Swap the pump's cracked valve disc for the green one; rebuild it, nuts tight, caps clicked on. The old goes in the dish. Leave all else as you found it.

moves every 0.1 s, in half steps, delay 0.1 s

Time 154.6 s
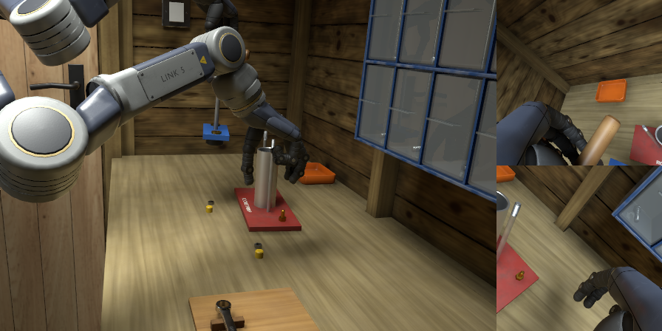C516 R512553437500600500591500541065t515507624i524586625m506587625r490540567l478539560e446527367 L483507497500600500441500419019t515475624i521436625m504446627r487446622l472443609e420501433

R499444574500472500500 L466548551e498530508
R499456580500478500500 L470542545e500524508
R501474582500484498500 L475534537e502522510
R503490584500488498500 L481526529e502518508
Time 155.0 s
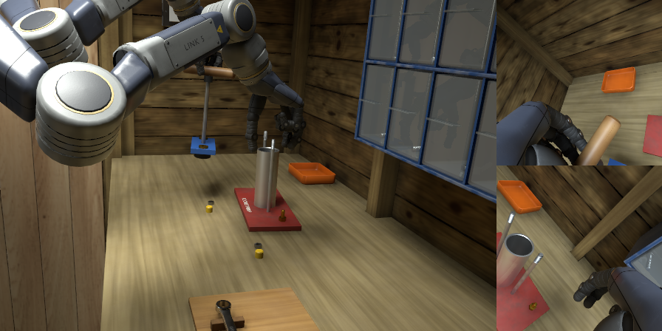C516 R513543454500600500582501557065t515507624i524586625m506587625r490540567l478539560e454519378 L477518507500600500441500419019t515475624i521436625m504446627r487446622l472443609e419506434

R503498586500488500500 L485518520
R503500588502488500500 L492508510
R503502586502490498500 Lt500487497i500501499m500512493
R503502578500490498500
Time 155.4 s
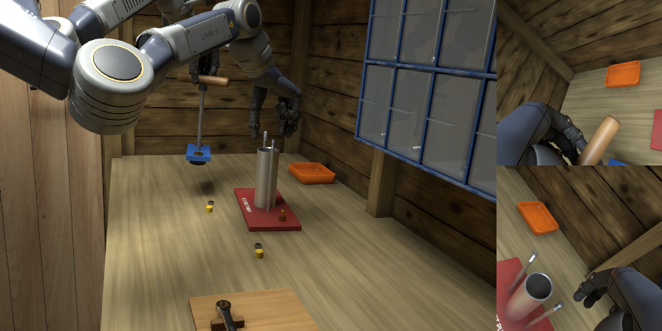C516 R514542473499600500577501564065t515507624i524586625m506587625r490540567l478539560e457513393 L474522511500600500441500419019t515475624i521436625m504446627r487446622l472443609e419508435

R502500566500492498500
R500500546502494498500
R499500526
R500498510500498500500
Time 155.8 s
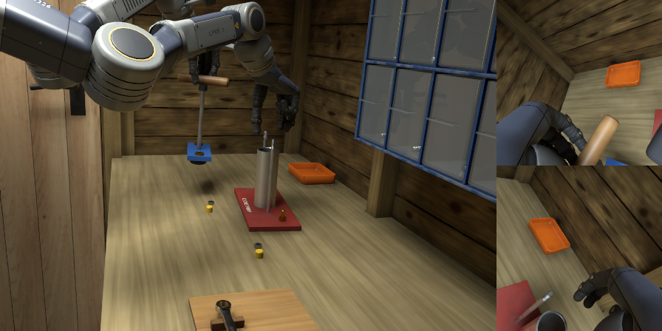C516 R514543486500600500573500568065t515507624i524586625m506587625r490540567l478539560e456509402 L474522511500600500441500419019t515475624i521435624m503447626r487446622l472443609e419508435

hold
hold
R496500498
hold
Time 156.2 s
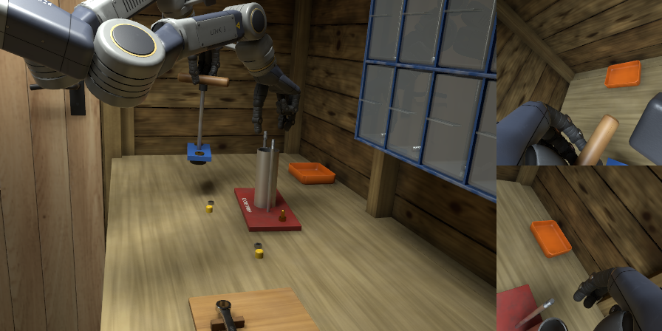C516 R515543487500600500573500569065t515507624i524586625m506587625r490540567l478539560e456509403 L475521511500600500441500419019t515475624i521435624m503447626r487446622l472443609e419508435

hold
L498496498
R496498498
L498498498
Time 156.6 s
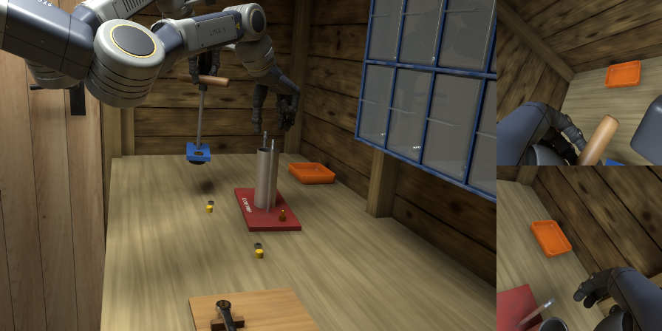C516 R514543487500600500573500569065t515507624i524586625m506587625r490540567l478539560e456509403 L475521511500600500441500419019t515475624i521435624m503447626r487446622l472443609e419508435

L498498498
hold
hold
hold
